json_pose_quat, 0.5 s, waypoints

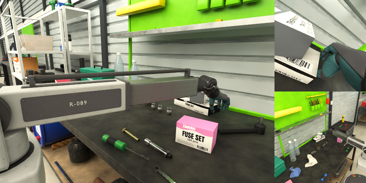R 964 -209 34, 27 5 -96, 94 -26 25, 40, tips 14 20 122, 21 75 123, 4 75 123, -13 76 119, -28 77 107. Camera 57 -511 344, 67 70 -24, 72 -69 0
{"arm": {"position": [0.964, -0.209, 0.034], "rotation": [0.061, 0.782, 0.607, 0.124], "gripper": 0.040, "thumb": [0.014, 0.020, 0.122], "index": [0.021, 0.075, 0.123], "middle": [0.004, 0.075, 0.123], "ring": [-0.013, 0.076, 0.119], "little": [-0.028, 0.077, 0.107]}}

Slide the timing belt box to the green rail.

{"arm": {"position": [0.985, -0.142, 0.035], "rotation": [0.071, 0.764, 0.627, 0.130], "thumb": [0.015, 0.020, 0.122], "middle": [0.004, 0.075, 0.122]}}
